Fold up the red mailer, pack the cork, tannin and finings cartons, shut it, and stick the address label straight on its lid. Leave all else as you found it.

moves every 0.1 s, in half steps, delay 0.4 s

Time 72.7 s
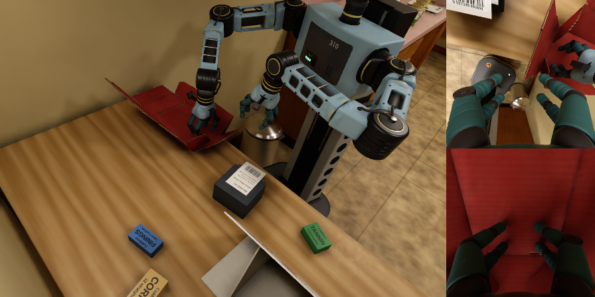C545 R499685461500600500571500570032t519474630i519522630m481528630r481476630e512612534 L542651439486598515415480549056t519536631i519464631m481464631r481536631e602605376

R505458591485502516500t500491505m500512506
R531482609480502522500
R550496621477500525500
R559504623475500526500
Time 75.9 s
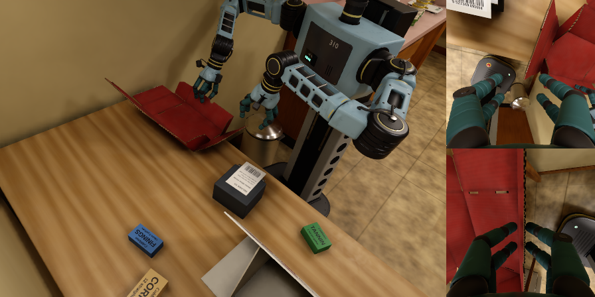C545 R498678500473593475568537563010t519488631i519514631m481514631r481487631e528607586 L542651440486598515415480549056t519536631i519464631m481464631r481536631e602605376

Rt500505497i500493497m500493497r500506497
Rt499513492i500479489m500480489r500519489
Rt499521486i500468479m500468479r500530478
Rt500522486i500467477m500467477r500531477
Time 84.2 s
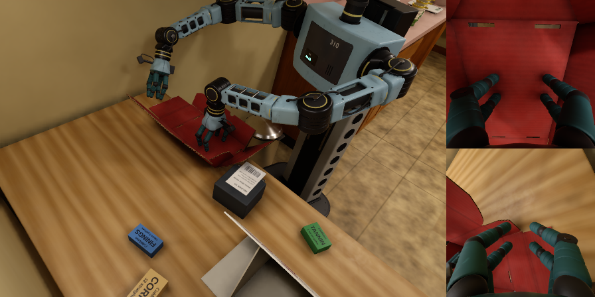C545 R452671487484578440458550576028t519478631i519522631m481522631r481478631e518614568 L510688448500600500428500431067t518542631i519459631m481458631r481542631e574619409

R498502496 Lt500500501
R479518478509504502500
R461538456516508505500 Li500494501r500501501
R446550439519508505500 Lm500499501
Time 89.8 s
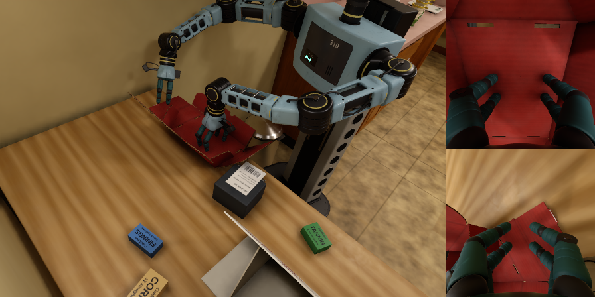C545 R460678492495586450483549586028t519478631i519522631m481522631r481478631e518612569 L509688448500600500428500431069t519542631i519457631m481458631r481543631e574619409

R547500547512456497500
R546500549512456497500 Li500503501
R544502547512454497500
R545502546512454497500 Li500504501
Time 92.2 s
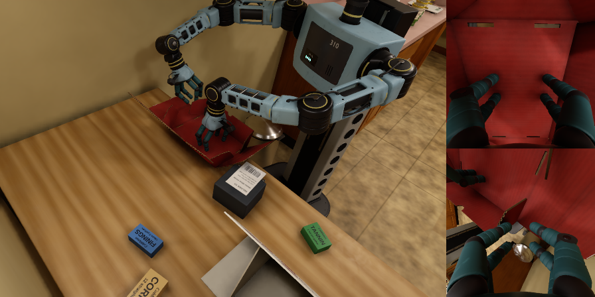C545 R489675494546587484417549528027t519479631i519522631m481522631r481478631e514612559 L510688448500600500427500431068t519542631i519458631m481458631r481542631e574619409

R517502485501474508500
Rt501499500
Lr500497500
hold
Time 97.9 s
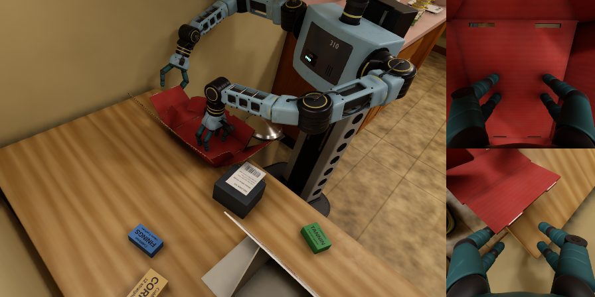C545 R464678517472585455405469499058t519461631i519536631m481536631r481464631e533608591 L509688448500600500428500431067t518542631i519459631m481459631r481543631e574619409

R516476487494530465500 Lt500498500m500499501r500499500
R520476485496530463500t500504500 Li500496501
R521474483500530462500 Lr500498500
R522474482503530461500 Lm500498501
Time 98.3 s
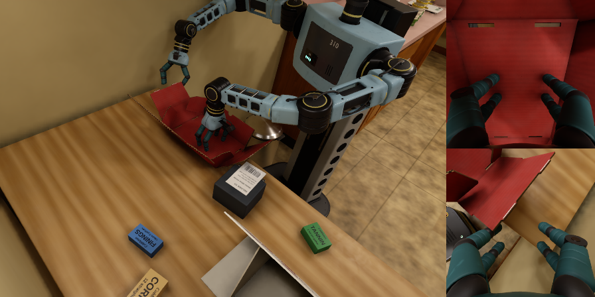C545 R467674516483587454402490517056t518464631i519536631m481536631r481464631e532607590 L509688448500600500428500430067t519542631i519459631m481460631r481544631e574619409

R523474480504532462500t501503500 Lr500497500
R526474480506532464500t501502500 Li500495501m500496501
R529474477507532465500 Lt499498500i500495500m500496500r500497500
R531474476510530465500t501500500 Lm500495500r500497500
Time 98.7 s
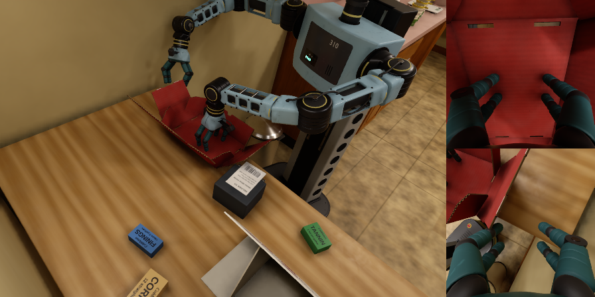C545 R470671514494589455407511534054t518465631i519536631m481536631r481464631e530606588 L509688448500600500428500430067t519542631i519459631m481460631r481544631e574619409

R535474472512530466500t501499500 Lr500497500
R544472463515526474500t501498500 Lm500495500
R553470455515522484500t500497500 Lm500495500r500497500
R558472449515516494500t500497500
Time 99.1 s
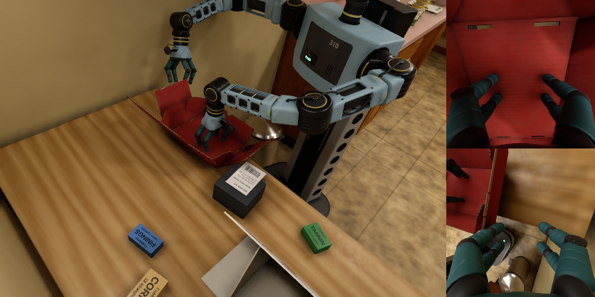C545 R475666511505591458419528551052t519468631i519536631m481536631r481464631e528606586 L509688448500600500428500430068t519542631i519458631m481460631r481543631e574619409

R559478445512512497500t500497500 Lt500499500m500494500
R559490442512506501500t500497501
R558500439509502505500e480492474 Lt500500501i500497501
R554512441511500509500t499497500
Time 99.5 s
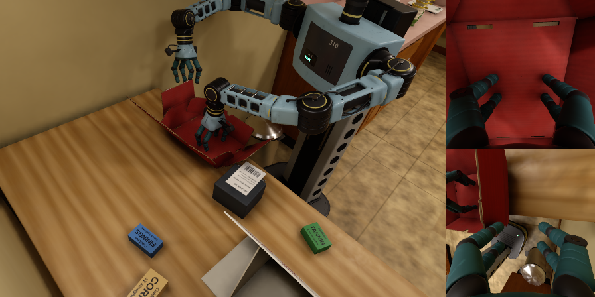C545 R483662505511593464432534565053t519466631i519536631m481536631r481464631e526605583 L509688448500600500428500430068t518541631i519457631m481459631r481542631e574619409

R551522446513500513500 Lm500494501r500497501
R534520463 Lm500498501
R518512481 Lm500502500
R505504494502500501500 Lm500504500
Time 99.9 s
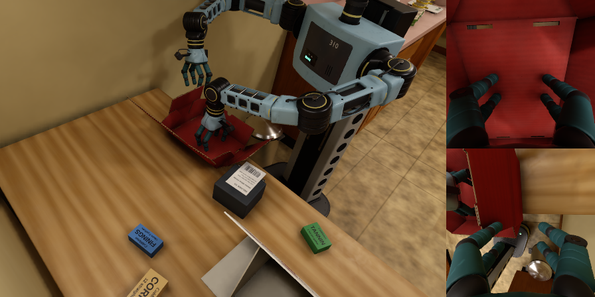C545 R493660495509595470434528570055t519464632i519536631m481536631r481464631e523604580 L509688448500600500428500431068t518542631i519458631m481457631r481542631e574619409

R502502497 Li500499500m500501500r500497500
Lt500495500i500506500m500506500r500493500
R498500503 Lt500493500i500509500m500508501r500490500
R476488524493500492500 Lt500494500m500508500r500491500
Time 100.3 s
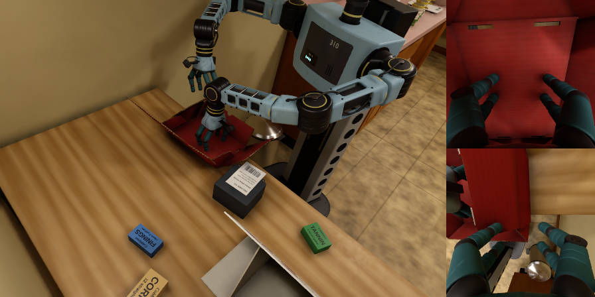C545 R498663490504597475433521571056t518464631i519536631m481536631r481464631e520603575 L509688448500600500428500431068t519543631i519459631m481454631r481542631e574619410

R452478551487500487500 Li500507500m500507500r500493500
R431484571484500485500t501499501 Lt500497500i500505500m500505500r500496500
R425498579487500487500 Li500503500m500503500r500498500
R422514576494500495500 Lt500498500i500502500m500502500r500499500
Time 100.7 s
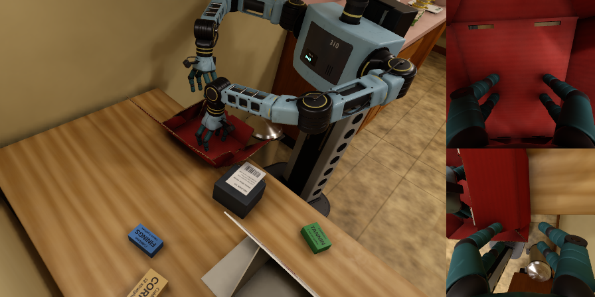C545 R498662490504597475433521571056t518464631i519536631m481536631r481464631e520603575 L509688448500600500428500431066t519542631i519459631m481456631r481540631e574619409

R420528569503500502500 Lt500499500m500501500
R415538553508500506500 Li500501500r500500501
R411542529508500506500t499501500 Li500501501m500500501
R410534495t499501499 Li500500501
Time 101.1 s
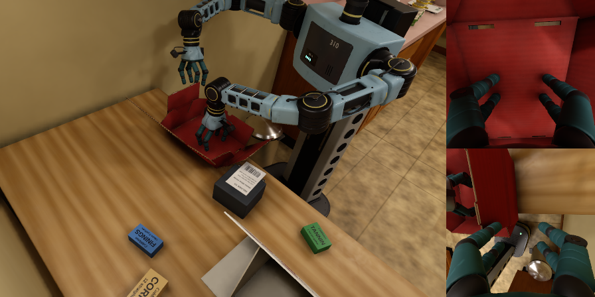C545 R486660502512593467436533569057t519463632i519536631m481536631r481464631e524604581 L509688448500600500428500431066t519542631i519459631m481457631r481540631e574619409

R414524468e455506421 Lr500501500
R442512464
R470504476
R492500491
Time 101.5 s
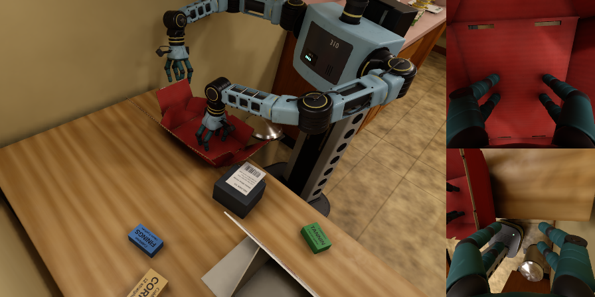C545 R471667510511594469435530570057t519463632i519536631m481536631r481464631e523605579 L509688448499600500428499431066t519542631i519459630m481457631r481540631e574619409

hold
hold
L501476498500498500500
L498432496500496500500
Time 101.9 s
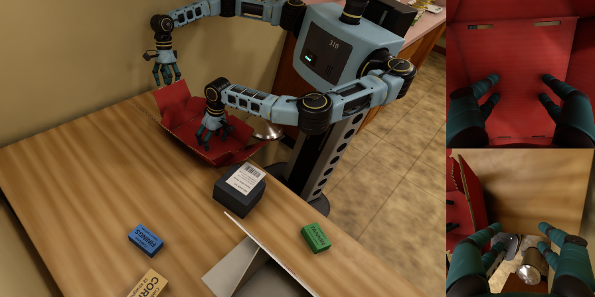C545 R462669506510595469435530570056t518464631i519536631m481536631r481464631e517606568 L509688448500600500428500431066t519541631i519459631m481457631r481539631e574619409

L494392498500494500500
L502378504500492500500t500501500i500499500m500501500r500502500
L523400526
L546430549
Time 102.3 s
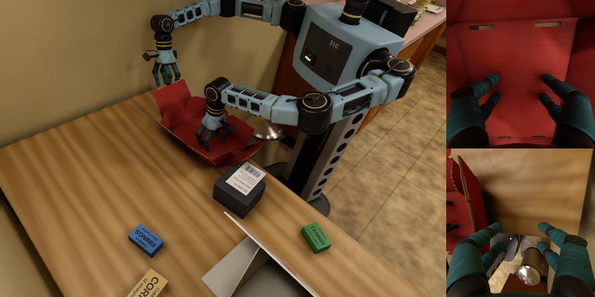C545 R461669506510595470435529570056t518464631i519536631m481536631r481464631e517606568 L509687448500600500428500430065t519541631i519459631m481457631r481540631e574619409

L567460570i500499500
L579480580
L574508574501500498500
L559536557502500497500
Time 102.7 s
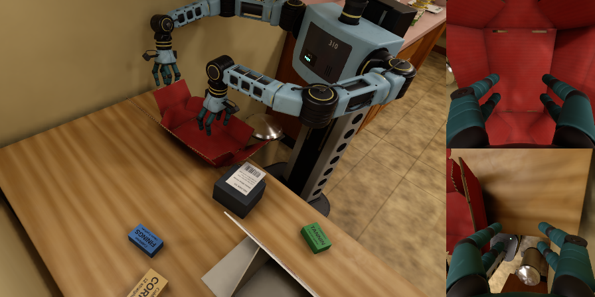C545 R461669506509595470435529570056t518464631i519536631m481536631r481464631e517606569 L510668450500600500431500427066t519541631i519459631m481457631r481542631e573611406

L534572532504500495500
L513598510507500495500
L494598488508500493500
L485582478508500493500
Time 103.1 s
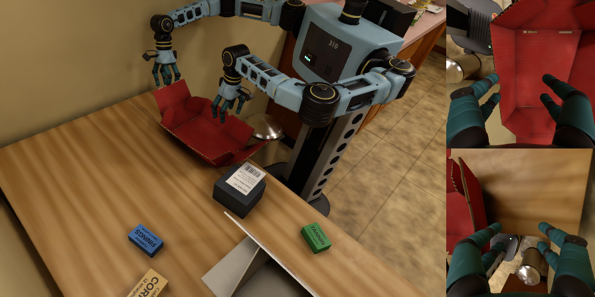C545 R461669506510595470435529570056t518464631i519536631m481536631r481464631e517606569 L522666463500600500432500427067t519542631i519458631m481458631r481542631e574609406

L486562479
L491548485
L498530493
hold
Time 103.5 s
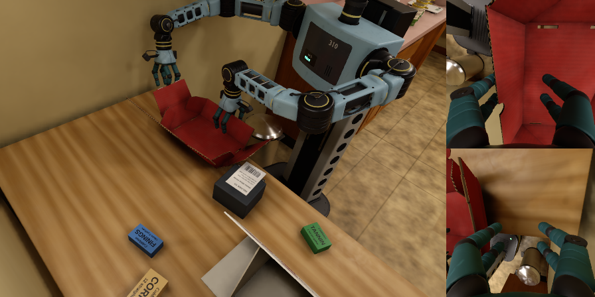C545 R461669506510595470435529570056t518464631i519536631m481536631r481464631e517606569 L524682465503600503432505427067t519542631i519458631m481458631r481542631e574617407

hold
Lt500501501i500504501r500500501
hold
R501498496t500505500i500495500m500495500r500505500 L499516494505502497500t500494501i500502501m500505500r500494501
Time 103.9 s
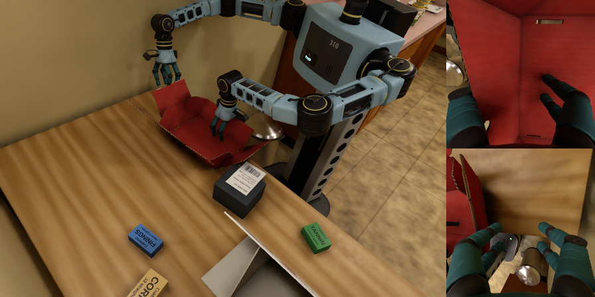C545 R462669506509595470435529570056t518464631i519536631m481536631r481464631e517606569 L522688463504600504432506427070t519542631i519455631m481458631r481542630e575620409

R506488477500498500500 L498516493509502492500
R510478455498494499500t500505500i500495500m500495500r500505500 L495514491516502487500t500495500i500502501
R514470440495492496500t500505500i500495500m500495500r500505500 L493514489518502484500i500502501m500505500
R520468436495492496500t500501500i500499500m500499500r500501500 L496514489521502483500t500495500i500512501m500509500r500491500
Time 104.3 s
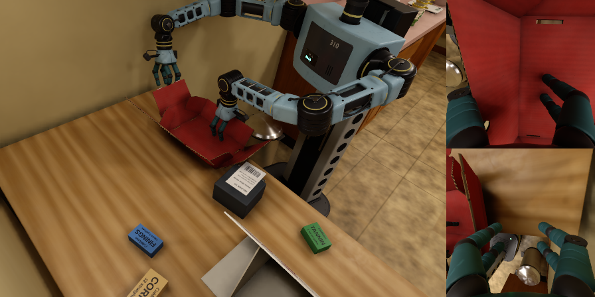C545 R462669506509595470435529570056t518464631i519536631m481536631r481464631e517606568 L522688463504600503432505427070t519541631i519454631m481458631r481541631e575620409

R526468441494496495500t500507499i500489498m500489498r500511498 L495514491520502480500m500508499r500493500
R532470449493498492500t500514497i500478494m500478494r500521494 L496512492520502480500
R527478465t500518495i500473491m500473491r500526491 L496512492520502480500
R516490482t500497501i500506501m500505501r500493502 L498512493521502483500i500504500
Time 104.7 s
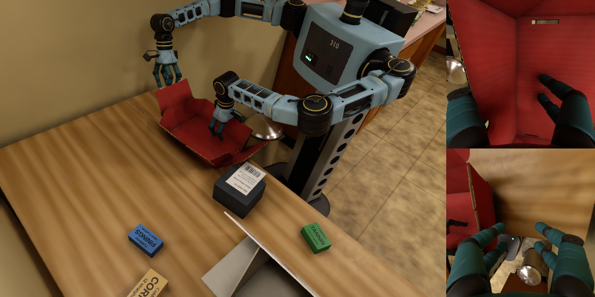C545 R464665499512594469433531567044t518470631i519530631m481530631r481470631e515606565 L521687461509599510432513428066t519535631i519453631m481462631r481536630e575621409

R507498495498500499500t500490503r500484505 L501514496516502487500i500503500m500502500
R505498497r500480506 Lt500495500i500512499m500511499r500490500
R518492484502500501500r500487502 Lt500497500i500508499m500509499r500494500
R534488466506500505500r500491501 Lt500499501i500504500m500507500r500497501
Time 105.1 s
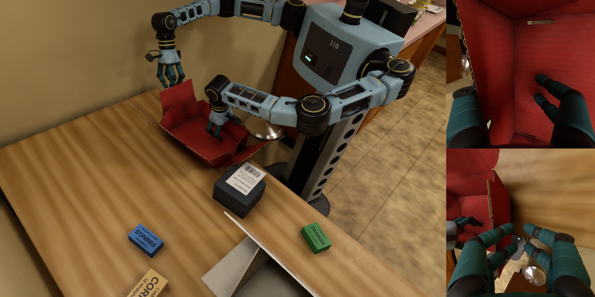C545 R468661491515593466433535565008t518485627i519509626m481510626r481491625e514605563 L519686460519596519434527430051t519530630i519463631m481468631r481530630e574622411

R549488454507500508500 Li500499500m500504500r500502501
R552492450507500508500r500497500 Lt500503502i500498500m500502500r500504501
R552500450505500507500r500499500 L507512501504500498500t500504502i500498500r500505501
R552508450506500505500r500501500 Li500498500m500501500
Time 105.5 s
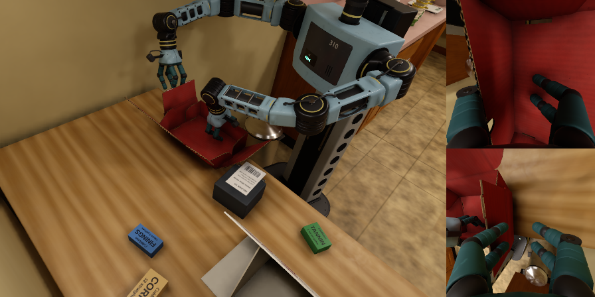C545 R470660489515593466433535565037t518473631i519526631m481526631r481471632e515605563 L519686460523595523434532432040t519525629i519469631m481470631r481523629e574623412

R551518451508500509500r500501500 Li500498500r500505501
R549526454511498509500r500501500 Lr500505501
R541530464509496495500r500498500
R534528473507494478500e489508456 Li500499500
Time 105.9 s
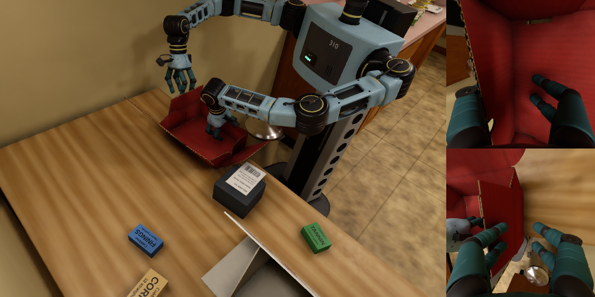C545 R479659481510595470431529567038t518473631i519527631m481526631r481469632e514603562 L519686460523595523434533432042t519525629i519467631m481470631r481524630e574623412

R522526485503494474500r500494501 Lt500505501m500501500r500506501
R511526493498496483500 Li500499500
R506528499495500491500r500493501 Lm500500499
R503528500494500495500r500493502
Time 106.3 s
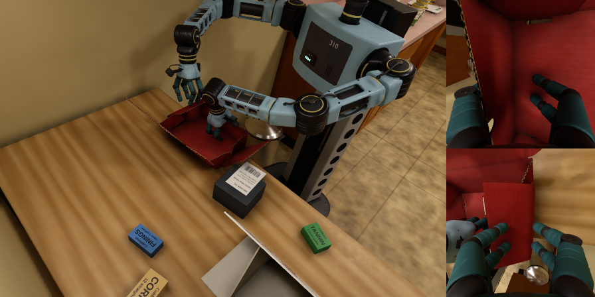C545 R486663474510596476430524567038t518473631i519527631m481526631r481476630e513604557 L519686460523595523434533432043t519525629i519466631m481470631r481524630e574623412

R503524500r500493502 L504512501t500502502i500501500m500502500r500504502
R504522498498500499500 Lt500509502m500496501r500510502
Rm500504503
Rm500505503
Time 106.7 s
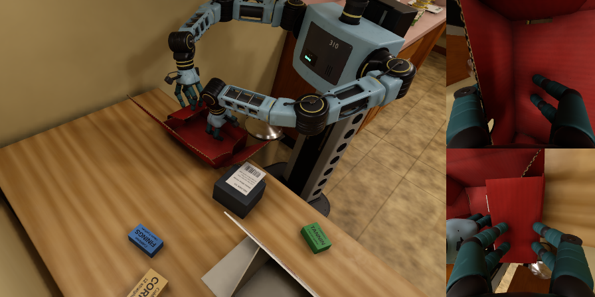C545 R488667473521594475432533566038t518473631i519527631m481526630r481474630e512606554 L519686460523595523434533432044t519526629i519465631m481470631r481525629e574623412

Rr500496501 Lm500498500
Rm500507504r500497501 Li500499500
L504506501t500509501m500498499r500510501
Rm500508504 L508496503t500512502i500495501m500496500r500513502
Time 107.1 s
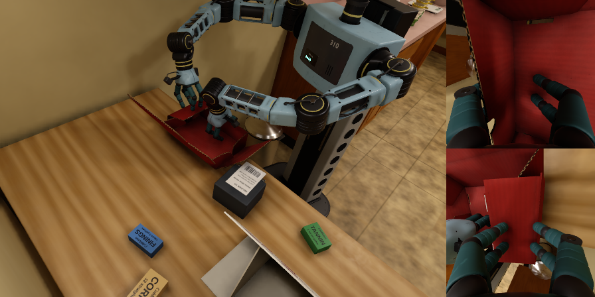C545 R488667473522594474432533565038t518473631i519527631m481524629r481472631e512606553 L519686460523595523434533432045t519527629i519466631m481467631r481526630e574623412

Rm500509504 L515486510496500505500t500514502i500493500m500493500r500515501
Rm500510504r500498501 L522476515486500514500t500513501i500493500r500514501
Rm500511504 L530456514481500521500t500510500r500511500
Rm500512505r500499501 L533432506480500520500t500503500r500504500
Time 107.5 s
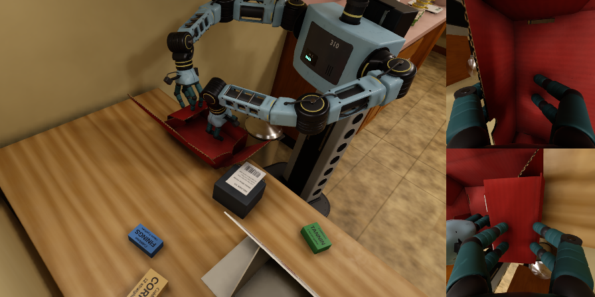C545 R488667473522594475432533565038t518473631i519527631m481523629r481471631e512606553 L520686460523594524434533432047t519529629i519465631m481465631r481527630e574623412

Rm500513505r500499501 L532412492484500518500
Rm500514505r500499501 L525398479487500513500t500499500m500499500
Rm500514504 L510400455487500510500
Rm500515503r500499500 L496410431487500510500
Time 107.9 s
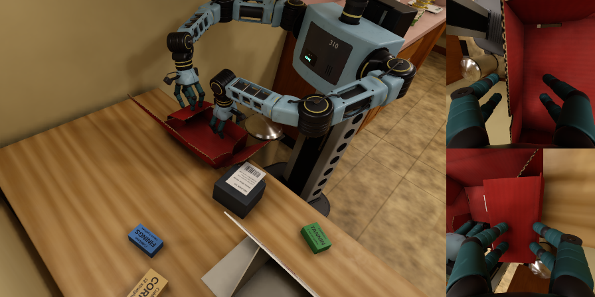C545 R488667473522594475432533566038t518473631i519527631m481523630r481471631e512606553 L523681462515598516432521430068t519543631i519459631m481459631r481542631e575620408

Rm500515503 L481424411484500513500
Rm500516503 L472434399484500513500
Rm500517503r500499500 L470440392483500515500
L467440390483500515500
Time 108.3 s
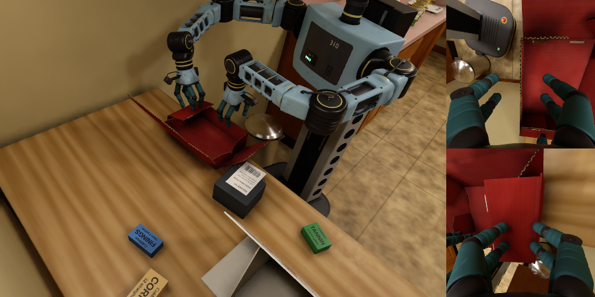C545 R488667473521595475432533566038t518473631i519527631m481524631r481472632e512606553 L526664458505600507431509428068t519542631i519458631m481458631r481543631e577611400

Rm500517503r500499500 L467440390482500516500
Rm500518503 L467442390482500516500
L466442392482500516500
Rm500519503 L466442392482500516500
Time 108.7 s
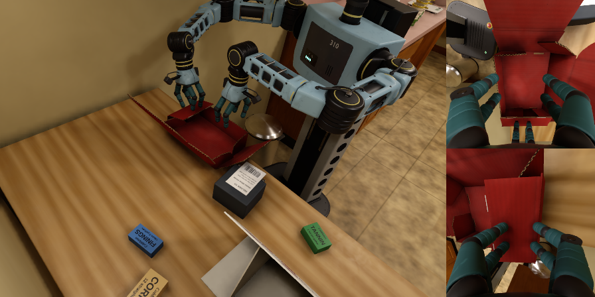C545 R488667473521595475432532566038t518473631i519527631m481524631r481473632e512606553 L522653440496600498431496428068t519542631i519458631m481458631r481543631e581604393

Rr500498500 L465448393482500516500
Rm500519502 L464458398483500515500
Rm500520502 L454486403486500512500
L444518410
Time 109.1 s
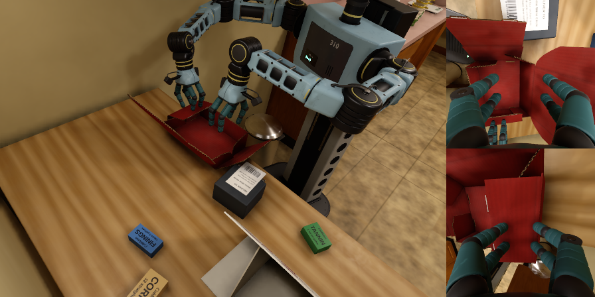C545 R488667473521595476432532566038t518473631i519527631m481525631r481473631e512606553 L516642421487598488432482429068t519542631i519458631m481458631r481543631e586598388

Rr500498500 L435548418
Rm500520502 L431566423
L446556442
L469534468
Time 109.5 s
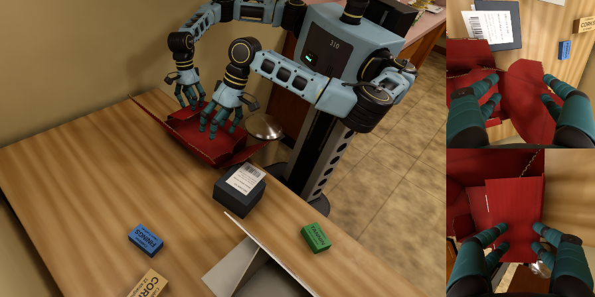C545 R488667472521595476432532566038t518473631i519527631m481526631r481473631e512606553 L509636403479596479434470431068t519542631i519458631m481458631r481543631e590594385

Rm500521503
hold
hold
hold
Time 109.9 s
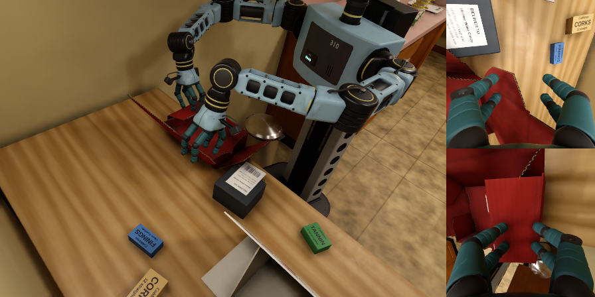C545 R488667472521595476432532566038t518473631i519527631m481526630r481473631e512606553 L498645390479595478434470431068t519542631i519458631m481458631r481543631e585598389

Rm500522503
hold
hold
Rr500498501 L500502500
Rm500523503
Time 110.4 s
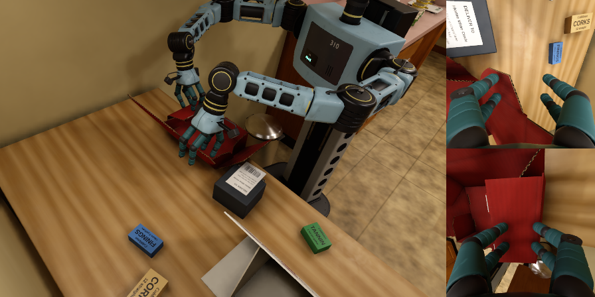C545 R488667472521595476432532566038t518473631i519527631m481526630r481473631e512606553 L497646390478595478434469432068t519542631i519458631m481458631r481543631e584599390

hold
L499502502
hold
Rm500523503 L504512508
Rr500499500 L519546525
L535566543
L545548553
Re502512507 L546510554e522496479
Rm500524502 L545482553
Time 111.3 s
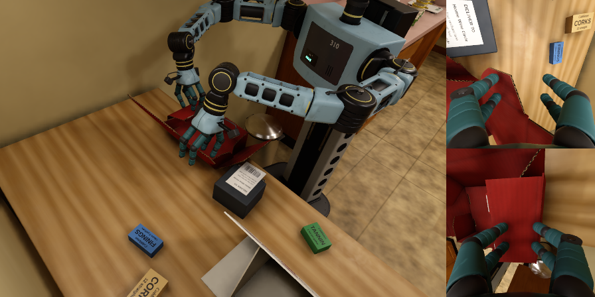C545 R488667472521595476432532566038t518473631i519527631m481526631r481472631e512606553 L498647391478595478434469432068t519542631i519458631m481458631r481543631e584599390

L544474550r500499500
L541474548
L541478545
L541482545
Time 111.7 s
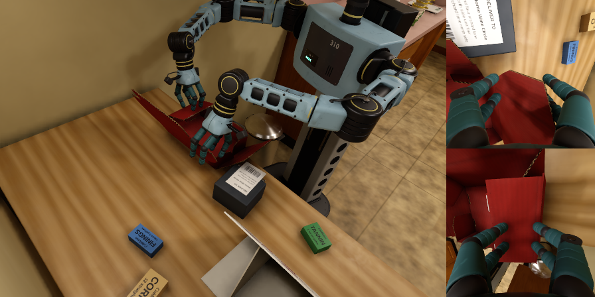C545 R488667472521595476432532566038t518473631i519527631m481526631r481472631e512606553 L505654399478595477434468432068t519542631i519458631m481458631r481543631e588602386

Rm500524502r500500501 L542484543
R498496499500500500500m500501500r500500501 L492502494500500500500
Rm500485498r500501500
Ri500502502m500481498r500502500 L480508474
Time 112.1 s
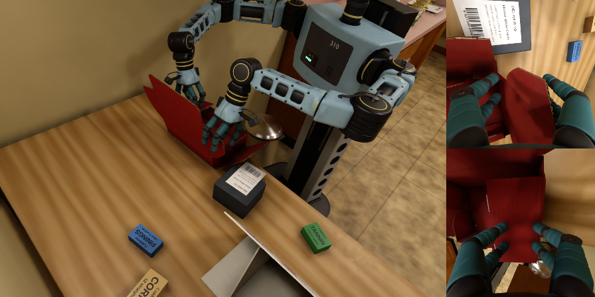C545 R488667472521595476432532566038t518473631i519527631m481529632r481473631e512606553 L513650408478595477434468432068t519542631i519458631m481458631r481542631e591599383

Ri500501501
Rr500501500
hold
R503496500
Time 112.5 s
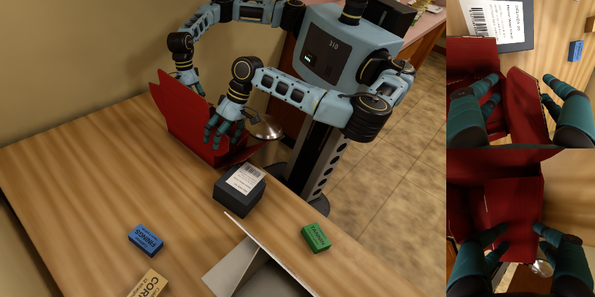C545 R488667472522595476432532566038t518473631i519527631m481537633r481472632e512606553 L513650408478595478434469431068t519542631i519458631m481458631r481542631e592599383

R501496498
R505496494
R507498491r500499500
R506504492r500499500
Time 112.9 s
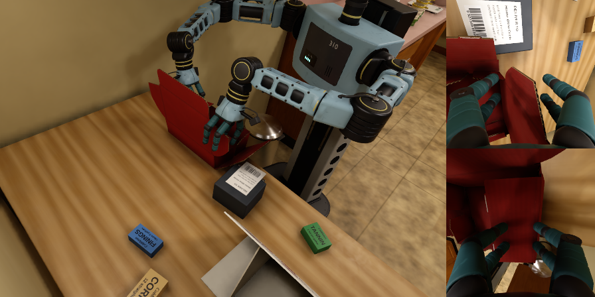C545 R488667472522595476432532566039t518473631i519528631m481528632r481473631e512606553 L513650408478595477434468432068t519542631i519458631m481458631r481542631e592599383

R505512497
R503518500r500498500
R503520500
R504520498
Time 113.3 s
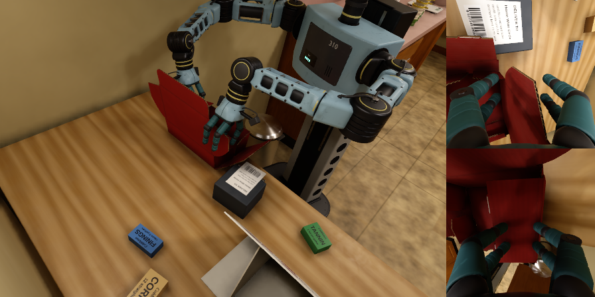C545 R488666471522595476432532566039t518473631i519528631m481528631r481474631e512606553 L512650408478595477434468432068t519542631i519458631m481458631r481542631e592599383

Rm500501501
Rr500500499
Ri500501500m500502502
Rm500503502
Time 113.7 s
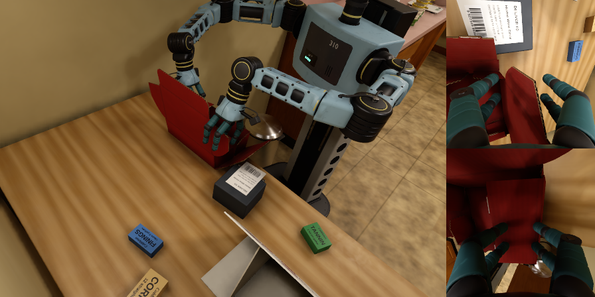C545 R488667472521595477432532566038t518473631i519527631m481526630r481472631e512606552 L513650408478595477434468432068t519542631i519458631m481458631r481542631e592599383

Rr500501500
Rm500504503 L505498504
Ri500502501r500501501 L516488512
Rm500505503 L528482522
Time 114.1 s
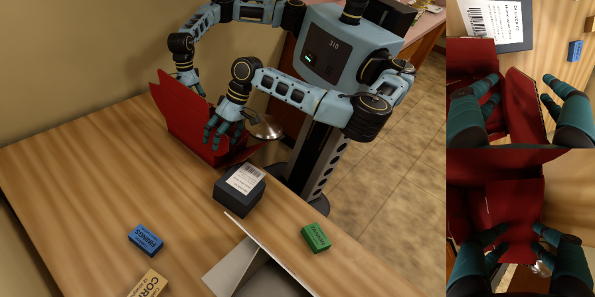C545 R488667472521595477432531566037t518473631i519526631m481525630r481472630e512606552 L513650408478595477434468432068t519542631i519458631m481458631r481542631e592599383

L533480529
Rm500506503 L535484533501500498500
Rm500506503 L534488532
Rm500507503 L534492532
L534496532
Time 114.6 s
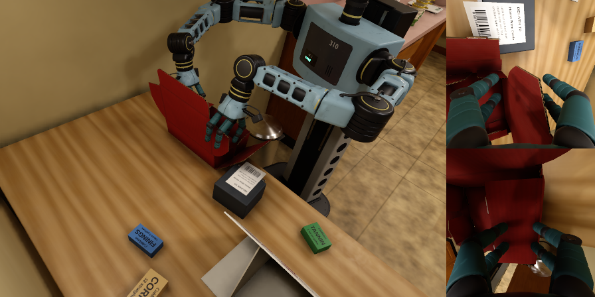C545 R488667472521595477432531566038t518473631i519527631m481525630r481472631e511606551 L515648410478595477434468432068t519542631i519458631m481458631r481542631e592599382

Ri500502500 L529498528
Rm500508503r500501500 L518498519
Ri500501500
Ri500499500m500509503
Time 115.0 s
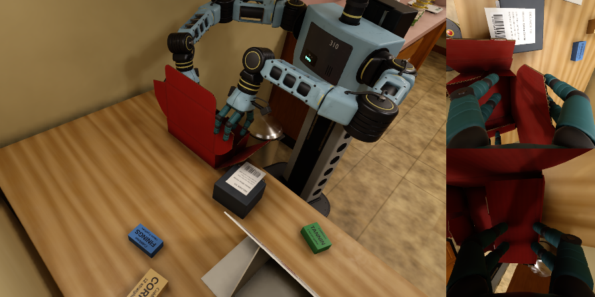C545 R488667472521595478432531566038t518473631i519527631m481525630r481473631e511606551 L521646416478595478434468432068t519542631i519458631m481458631r481542631e594598381

Lr500498500
L500500500
Rm500510504 L508500486t500498500i500502500m500502500r500497500
L527500453498496499500t500492500i500511500m500511500r500488500
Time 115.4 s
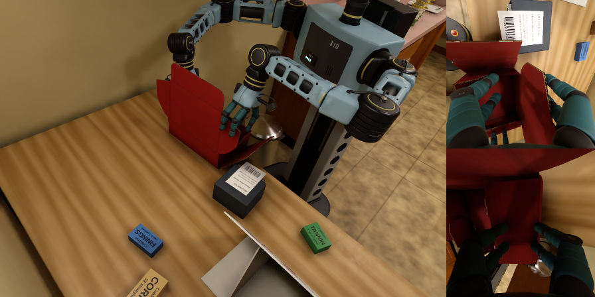C545 R488667471521595478432531566040t518473631i519529631m481525630r481473631e511606551 L525645419478595478434469431068t519542631i519458631m481458631r481543631e594598381

Rm500511504 L548502423498494499500t500486499i500522498m500521498r500478498
Rm500512503 L567504412500494500500t500485498i500524496m500524496r500476497
Rm500513503 L571504426500502500500t500504500i500494500m500494500r500505500
Rm500514503 L557506453496518499500r500515501
Rr500499500 L539506480493534499500t500510501
